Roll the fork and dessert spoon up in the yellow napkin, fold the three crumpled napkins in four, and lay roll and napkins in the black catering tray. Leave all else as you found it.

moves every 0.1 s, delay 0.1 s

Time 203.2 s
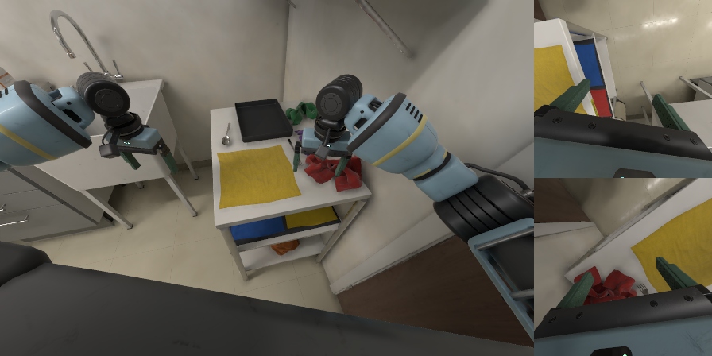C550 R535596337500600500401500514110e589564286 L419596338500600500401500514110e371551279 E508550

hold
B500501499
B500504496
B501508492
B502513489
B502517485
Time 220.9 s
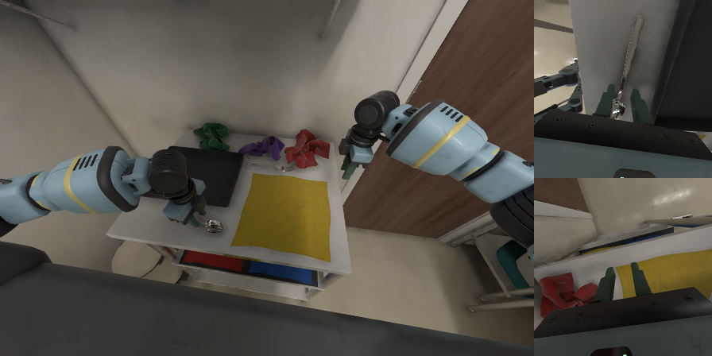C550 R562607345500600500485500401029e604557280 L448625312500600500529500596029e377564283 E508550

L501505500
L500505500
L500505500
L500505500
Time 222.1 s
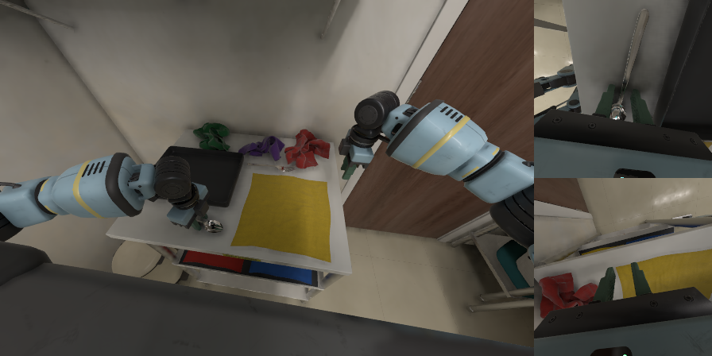C550 R562607345500600500485500401029e604557280 L449629312500600500529500596029e378566283 E508550

hold
hold
L500499500
L500498500
hold
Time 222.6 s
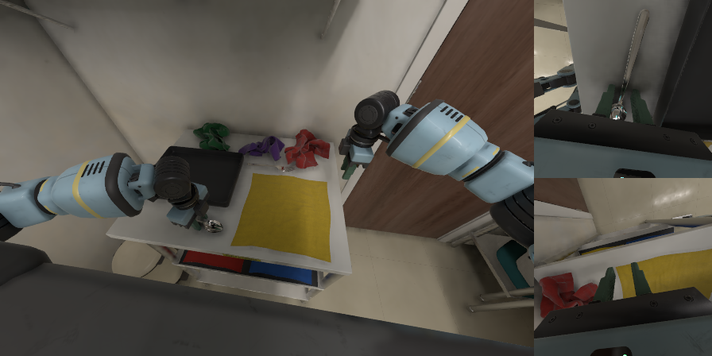C550 R562607345500600500485500401029e604557280 L449629312500600500529500596029e378566283 E508550

hold
hold
L500500500500500500495
hold
L500500500500500500495
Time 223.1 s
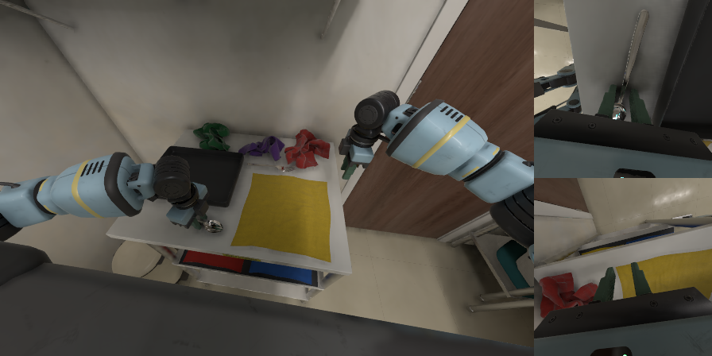C550 R562607345500600500485500401029e604557280 L449628312500600500529500596024e378565283 E508550

hold
L500500500500500500495
hold
L500500500500500500496
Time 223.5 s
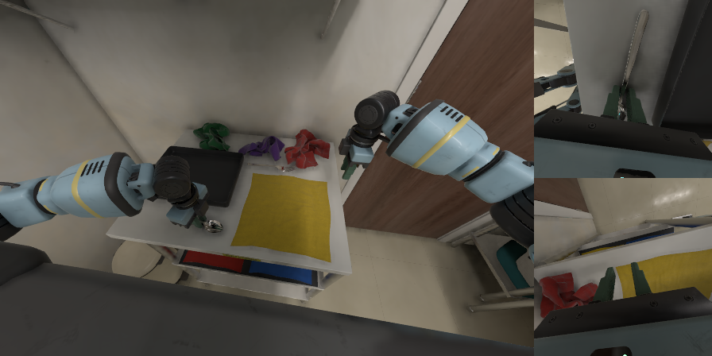C550 R562607345500600500485500401029e604557280 L449628312500600500529500596014e378565283 E508550

hold
L500500500500500500497
hold
L500500500500500500497
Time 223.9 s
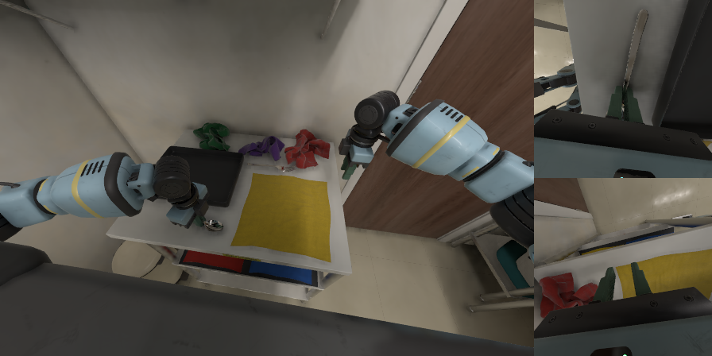C550 R562607345500600500485500401029e604557280 L449628312500600500529500596006e378565283 E508550

hold
hold
L500500500500500500505
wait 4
L502494501
L504488501
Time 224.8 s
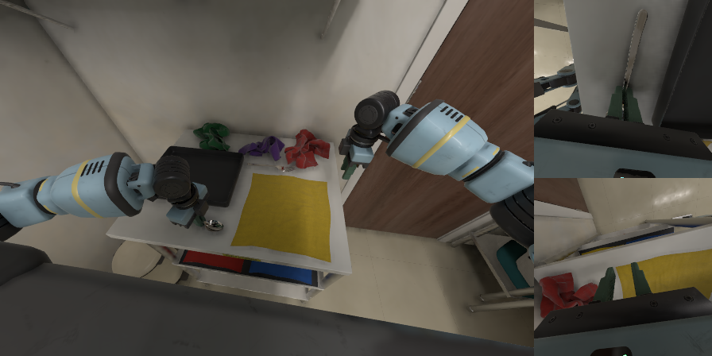C550 R562607345500600500485500401029e604557280 L449628312500600500529500596005e378565283 E508550

L507482501
L511478502
L516483503
L521491503499499500500
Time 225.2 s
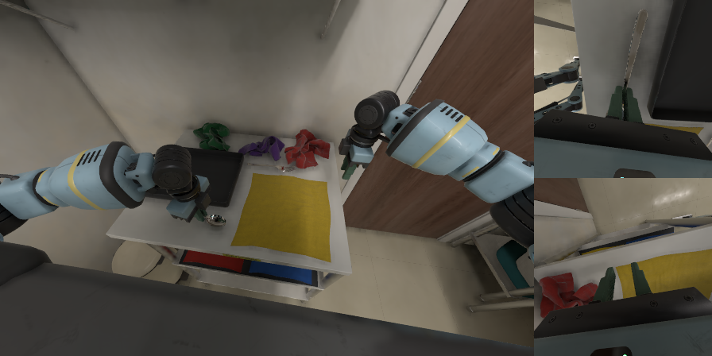C550 R562607345500600500485500401029e604557280 L453620313500600500529500596005e380564286 E508550

L526495504499498500500
L530496505500498500500
L534497506501498500500
L536497507500498500500
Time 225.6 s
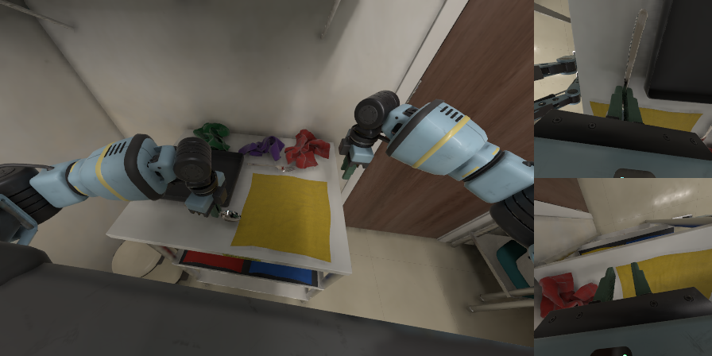C550 R562607345500600500485500401029e604557280 L465618315500600500527500596005e389565293 E508550

L537497507500498500500e534501519
L538498507
L538499508500498500500
L536500509500498500500
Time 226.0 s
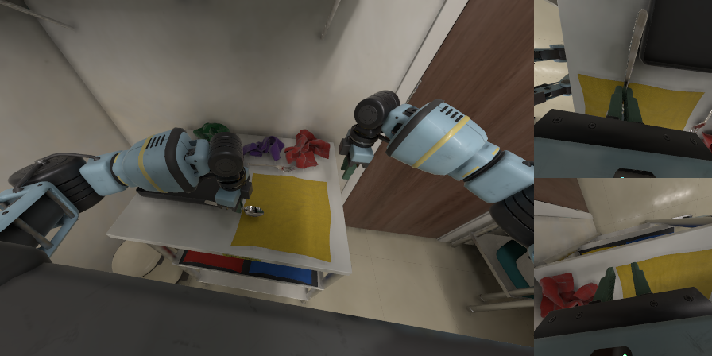C550 R562607345500600500485500401029e604557280 L481617318500600499524501597005e404567301 E508550

L533500510501498499500
L532500511501498499500
L531502512500498500500
L530504513500498500500
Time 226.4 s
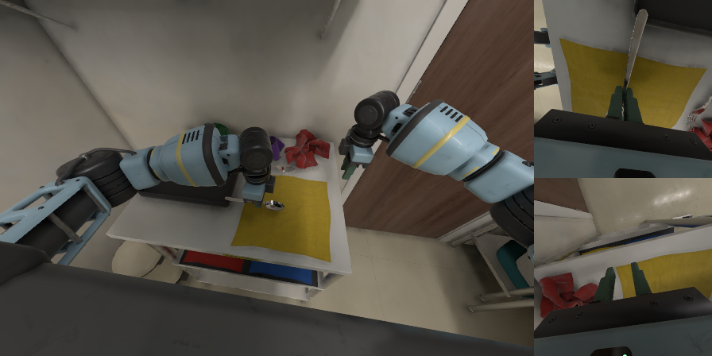C550 R562607345500600500485500401029e604557280 L496617323500600500521500598005e419568306 E508550

L529505515
L529506516501498500500
L529508516
L528509517500498500500
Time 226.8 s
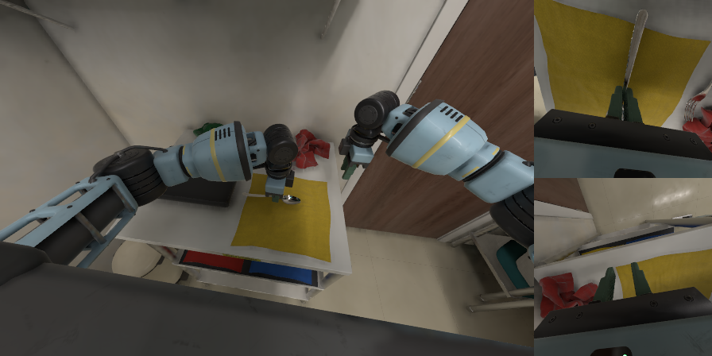C550 R562607345500600500485500401029e604557280 L509620329500600500518501598005e433568308 E508550

L525508517
L521507515501498499500
L516506511
L511505508
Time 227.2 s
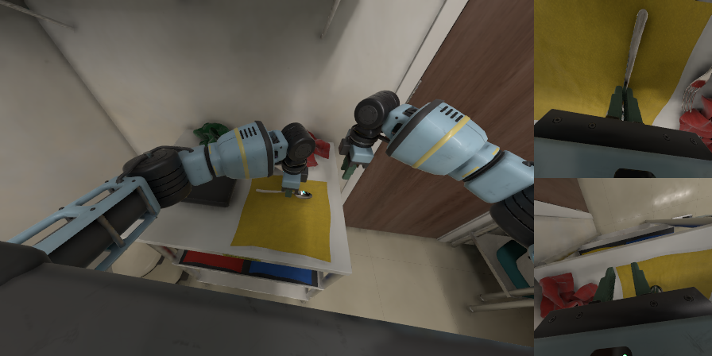C550 R562607345500600500485500401029e604557280 L519624336500600500516500599005e447568307 E508550

hold
L501500501
hold
L500500500
hold
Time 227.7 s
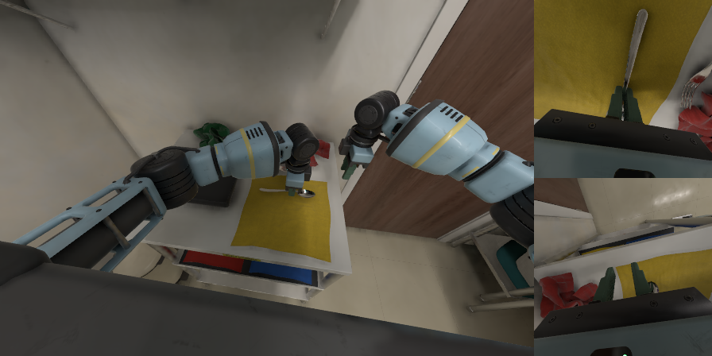C550 R562607345500600500485500401029e604557280 L521625338500600500516500599005e451568307 E508550

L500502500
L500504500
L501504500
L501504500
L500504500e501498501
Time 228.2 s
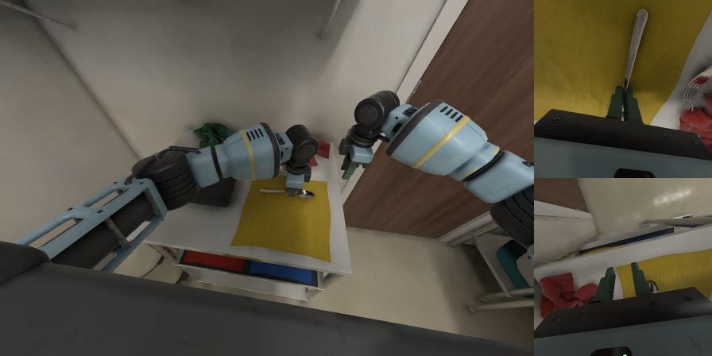C550 R562607345500600500485500401029e604557280 L521626338500600500516500599005e451569306 E508550

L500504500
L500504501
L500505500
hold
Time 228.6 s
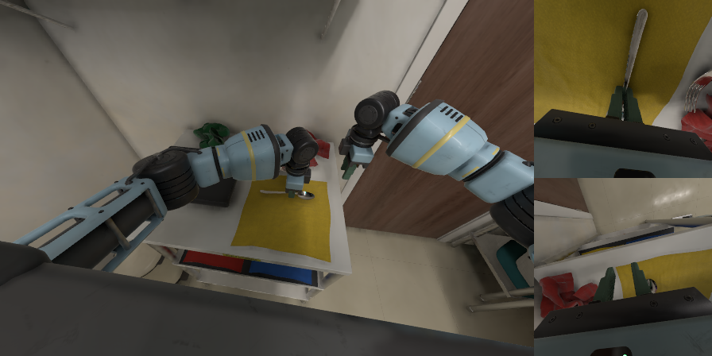C550 R562607345500600500485500401029e604557280 L521628338500600500516500599005e451569306 E508550

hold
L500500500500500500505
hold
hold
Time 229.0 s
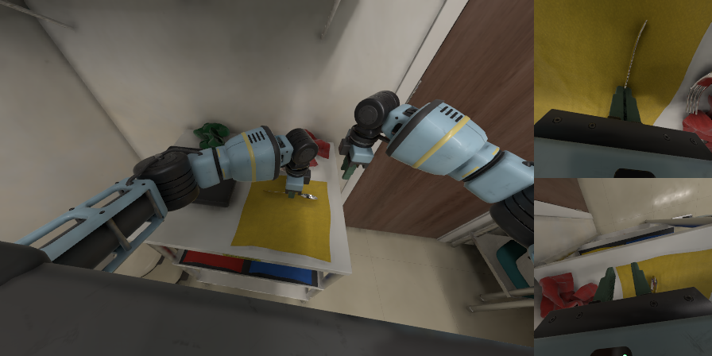C550 R562607345500600500485500401029e604557280 L521629338500600500516500599002e451569306 E508550

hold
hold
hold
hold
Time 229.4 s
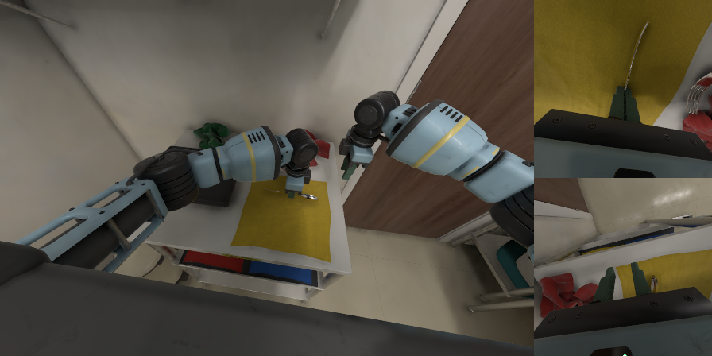C550 R562607345500600500485500401029e604557280 L521629338500600500516500599001e451569306 E508550

hold
L500500500500500500524
hold
hold
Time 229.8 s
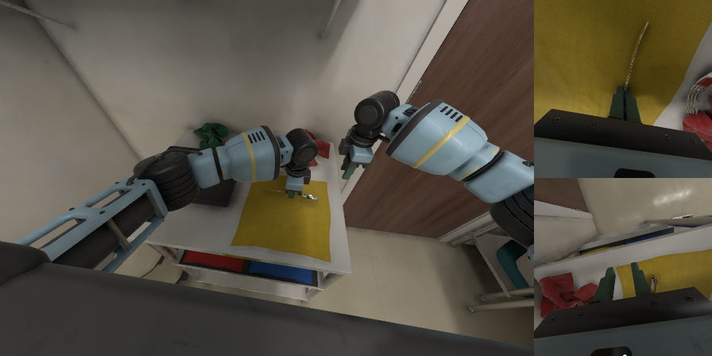C550 R562607345500600500485500401029e604557280 L521629338500600500516500599009e451569306 E508550

hold
hold
hold
hold
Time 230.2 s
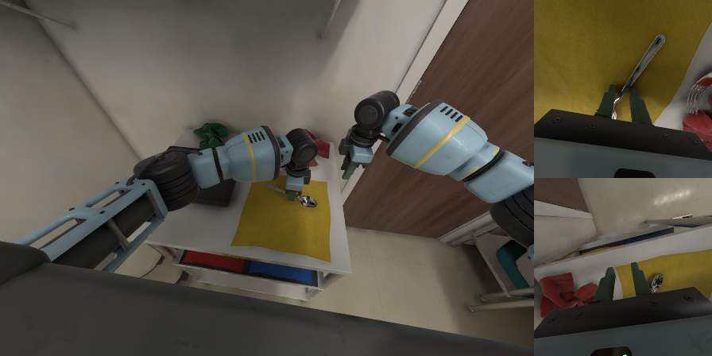C550 R562607345500600500485500401029e604557280 L521629338500600500516500599026e451569306 E508550

L500493500
L500485500
L499479501
L497478502
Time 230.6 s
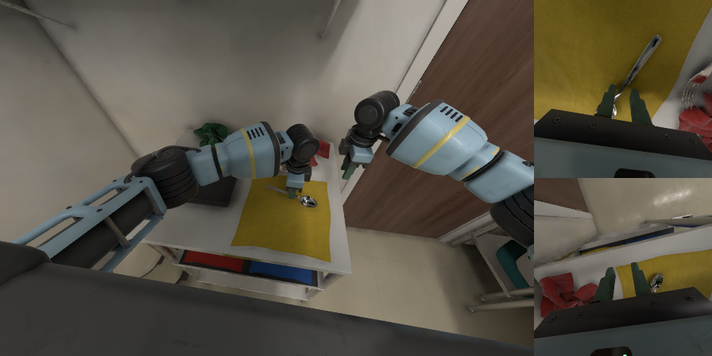C550 R562607345500600500485500401029e604557280 L521624338500600500516500599026e451567307 E508550

L494483507499500498500
L492491513499501495500
L488496522499501493500
L483497530499501493500
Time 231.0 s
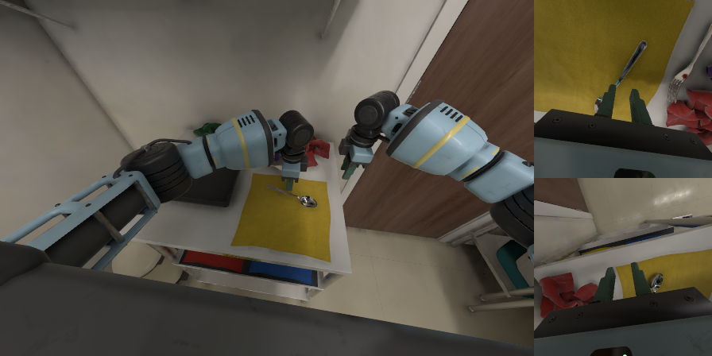C550 R562607345500600500485500401029e604557280 L518618342505600499517500599026e448565308 E508550

L481498535499501493500
L481499536499501493500
L482501533499501493500
L484503530500501494500
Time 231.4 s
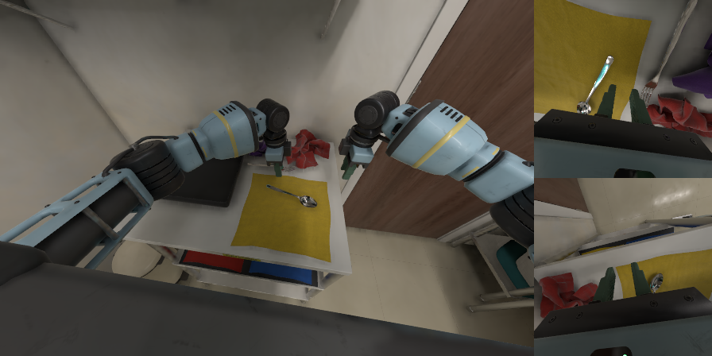C550 R562607345500600500485500401029e604557280 L510617357516599497518500598026e443564309 E508550

L487506526500501494500
L490508523500501495500
L492508517500501497500
L495506511500501498500
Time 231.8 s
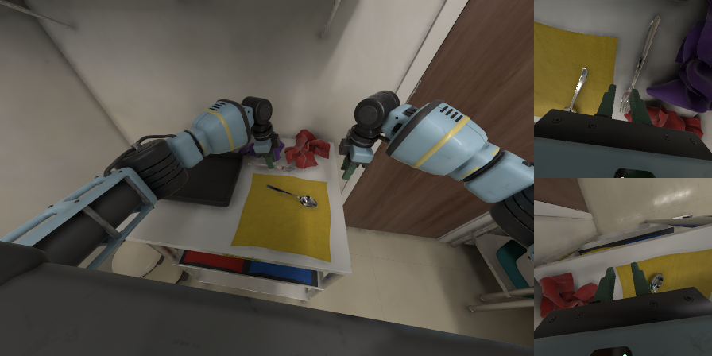C550 R562607345500600500485500401029e604557280 L505620368524597496520499598026e445564309 E508550

L497503506
hold
hold
L500500500
hold
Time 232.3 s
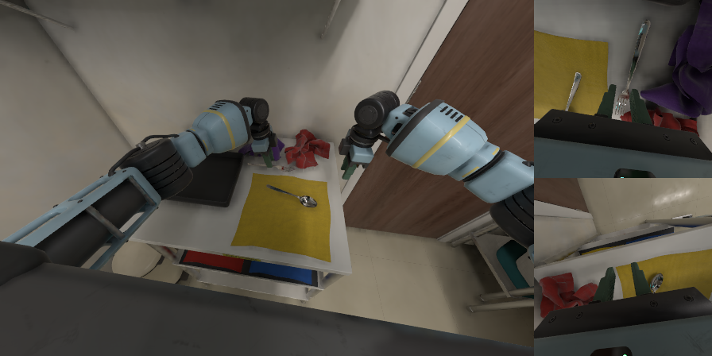C550 R562607345500600500485500401029e604557280 L504621370525597496520499598026e448563308 E508550

L500502501
L500504501
L500505501
L500505501500499499500
L500505501
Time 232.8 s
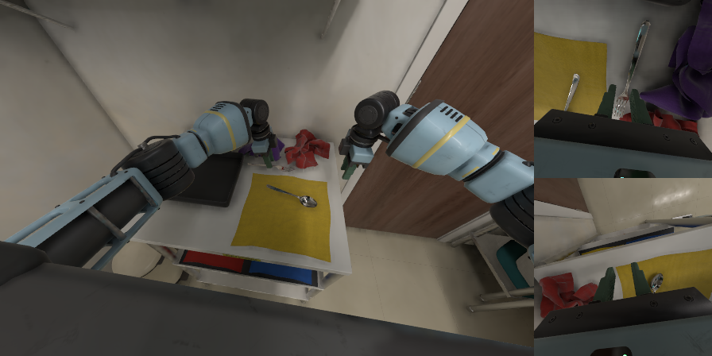C550 R562607345500600500485500401029e604557280 L504623371525597496520499598026e449563308 E508550

L500505501
L500505501
L500505501
L500505501
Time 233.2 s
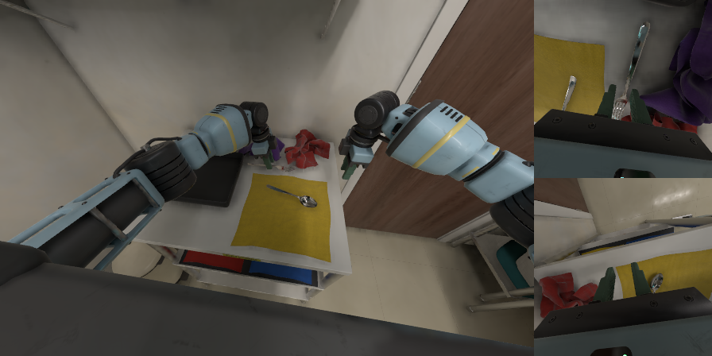C550 R562607345500600500485500401029e604557280 L504624371526597496519499598026e450564308 E508550

L500505502
L500505502500499500500
L500505502
L500505501
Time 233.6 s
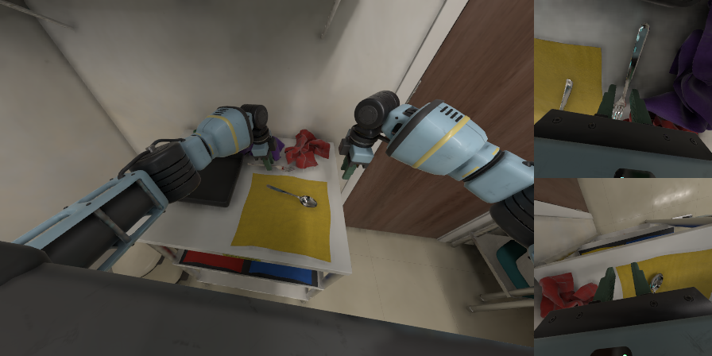C550 R562607345500600500485500401029e604557280 L504627372526596496519499598026e452564307 E508550

L500505501
L499505501
L500500500
hold
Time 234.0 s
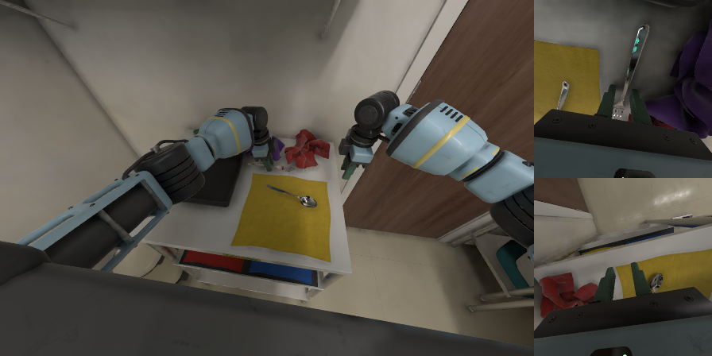C550 R562607345500600500485500401029e604557280 L504629372526596496519499598026e454564307 E508550

L500500501
hold
hold
hold
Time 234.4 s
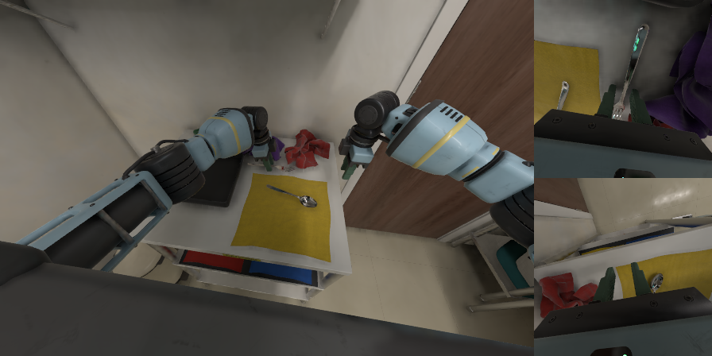C550 R562607345500600500485500401029e604557280 L504629372526597496519499598026e454564307 E508550

L500500500500500500497
hold
L500500500500500500497
hold
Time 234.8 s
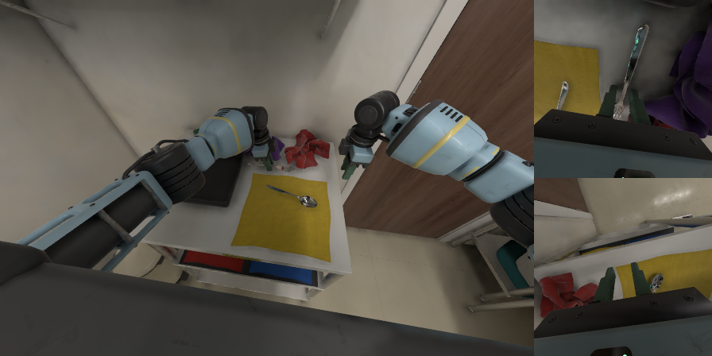C550 R562607345500600500485500401029e604557280 L504629372526597496519499598023e454564307 E508550

L500500500500500500497
hold
L500500500500500500497
hold
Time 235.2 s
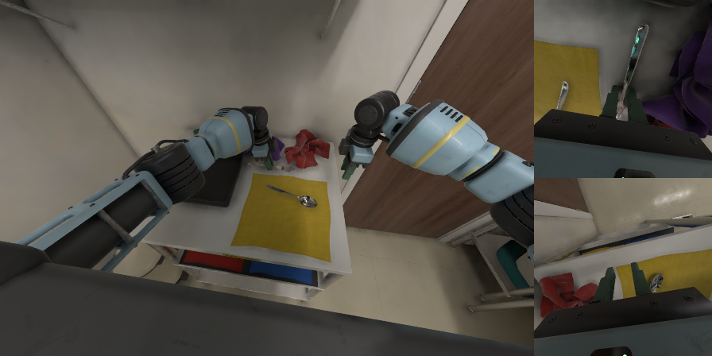C550 R562607345500600500485500401029e604557280 L504629372526597496519499598017e454564307 E508550

L500500500500500500497
hold
L500500500500500500497
hold
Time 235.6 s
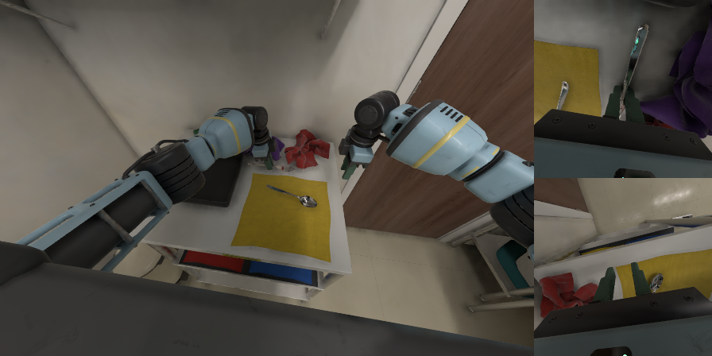C550 R562607345500600500485500401029e604557280 L504629372526597496519499598011e454564307 E508550

hold
hold
R495502500500501501500 L499497500500500500497
R489504500500502502500 L498494500
R482506500500504504500 L497490501
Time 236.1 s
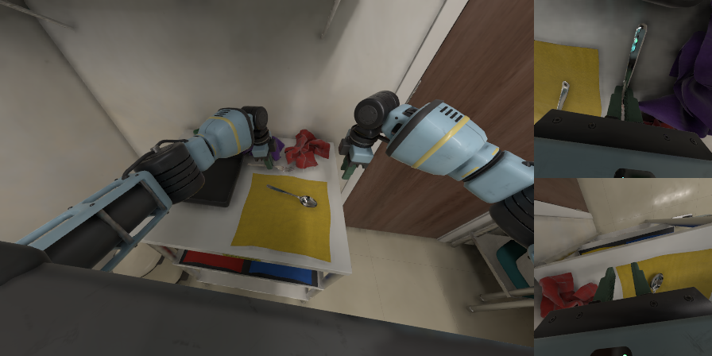C550 R561607345500600500484500401029e604557280 L504628372526597496519499598006e454564307 E508550

R476508499501505505500 L496487501
R470510499501506506500 L496486500
R467511498501507507500 L495486500
R466511498500507507500 L495488500
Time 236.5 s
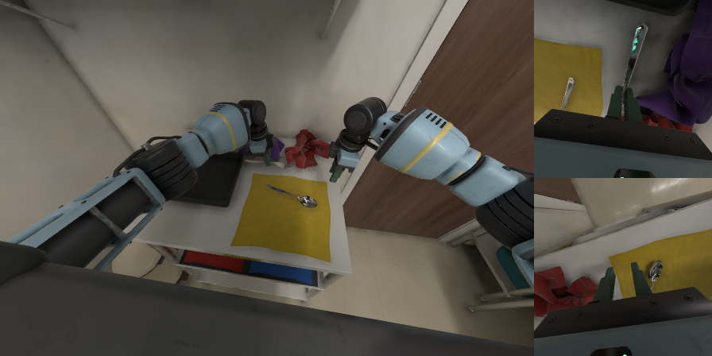C550 R551610345493600501477499403029e601561281 L502623373526597496519499598006e450563308 E508550

R467510498500506505500 L495491500
R467510497500506504500 L494493500
R467511496500506503500e485506505 L494493499
R467510496499505503500 L494494499
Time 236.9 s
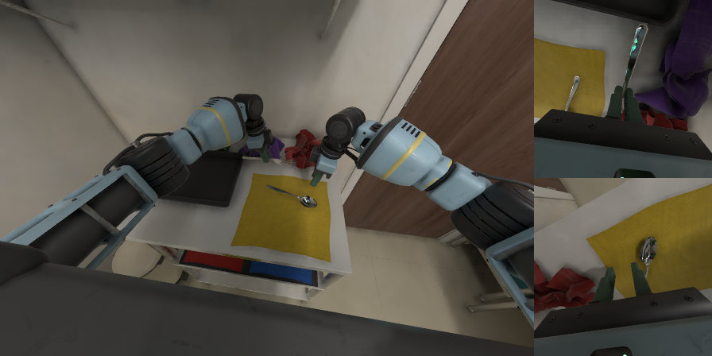C550 R538614344486599502469497405029e595566283 L500619373526597496519499598006e446562309 E508550

R468509496499505503500 L494495499
R471509496500505502500 L494497500
R475508496500504502500 L495498500
R481506496500503502500 L497499499
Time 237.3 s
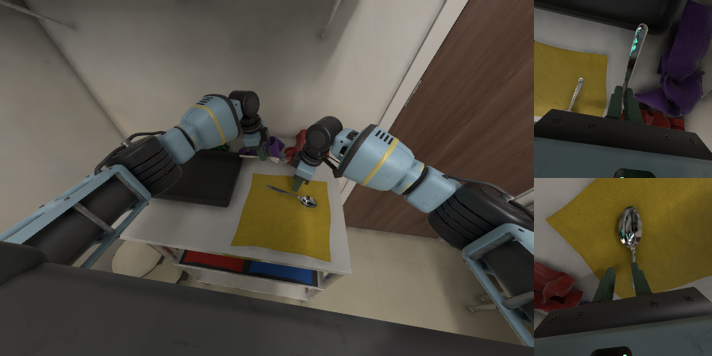C550 R522619342481598503460495408029e588569285 L497617372526597496519499598006e442562309 E508550

R488504497500502501500 L497500499
R493501499500501501500
hold
R500500500
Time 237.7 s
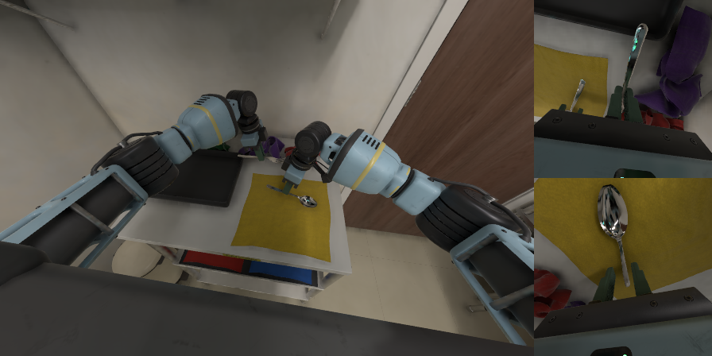C550 R516621341480598503457494410029e584571286 L496617372526597496519499598006e440563309 E508550

hold
hold
R500502500
R500504500501501499500
R500506500
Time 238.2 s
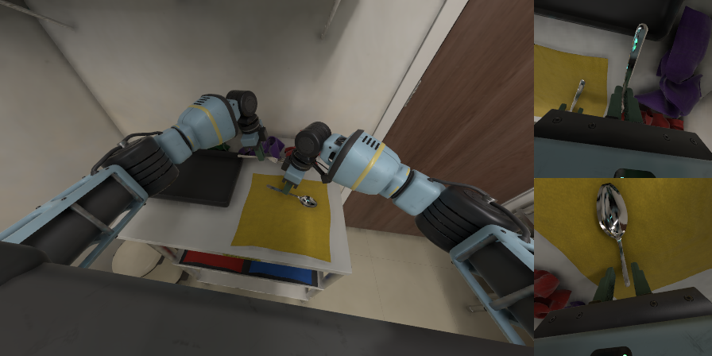C550 R516622341479598503457494410029e584571285 L496617372526597496519499598006e440563309 E508550

R499506500
R499506499501501500500
R499505499
R500505499501501500500
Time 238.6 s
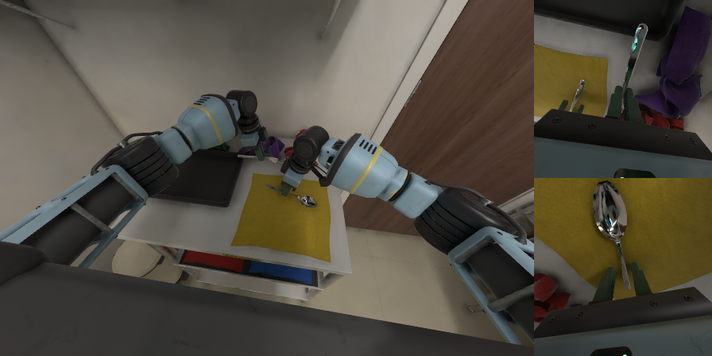C550 R516624340480598505456496411029e584572285 L496617372526597496519499598006e440563309 E508550

R500505500
R500505500501501499500
R499505500
R499505499501500500500
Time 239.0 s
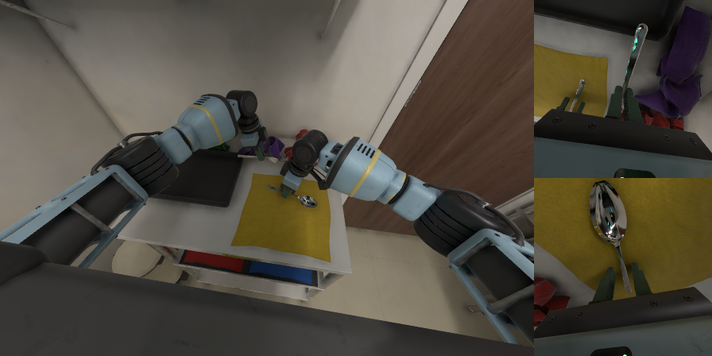C550 R516626340481598507454497411029e584573285 L496617372526597496519499598006e440563309 E508550

R499505500501501500500
R500505500501501499500
R499506499501501499500
R500500500500500500497
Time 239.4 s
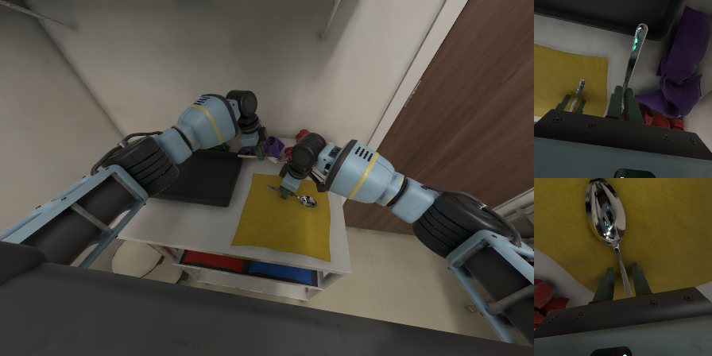C550 R515628341482598509453499412029e584574284 L496617372526597496519499598006e440563309 E508550

hold
hold
hold
hold
hold
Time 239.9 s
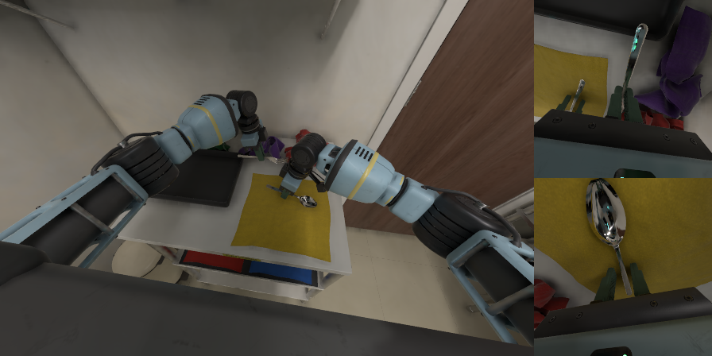C550 R515628341481598508453499411026e584574284 L496617372526597496519499598006e440563309 E508550

R500499500500500500503
R500498500
hold
hold
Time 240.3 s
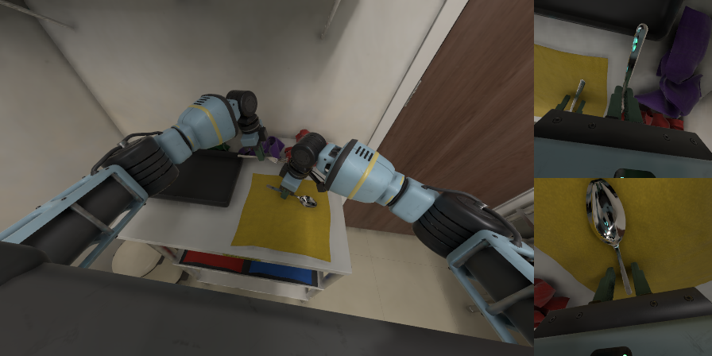C550 R515627340482598508453499411029e584574284 L496617372526597496519499598006e440563309 E508550

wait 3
R500500500500500500497
hold
R500500500500500500497
hold
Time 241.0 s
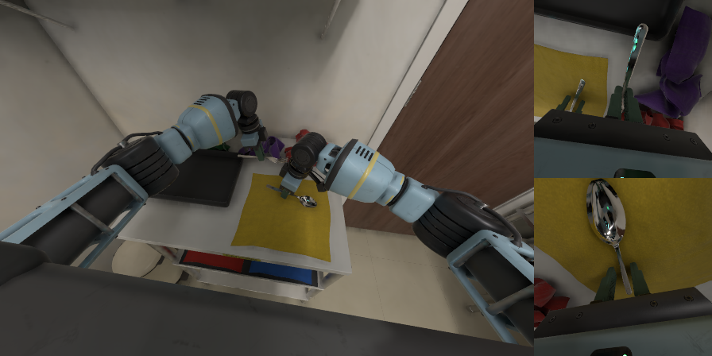C550 R515627340481598508453499411026e584574284 L496617372526597496519499598006e440563309 E508550

R500500500500500500497
hold
R500500500500500500497
hold
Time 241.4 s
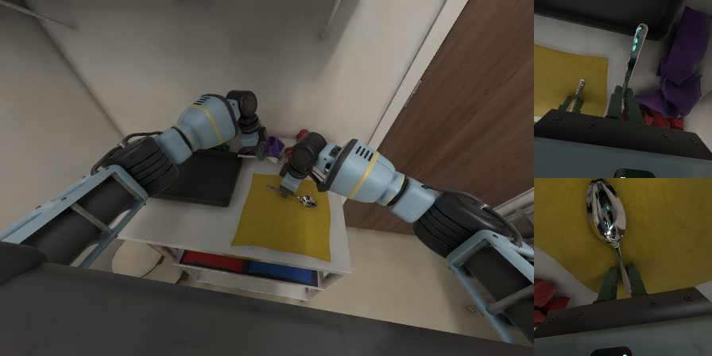C550 R515627341481598508453499411020e584574284 L496617372526597496519499598006e440563309 E508550

R500500500500500500497
hold
R500500500500500500497
hold
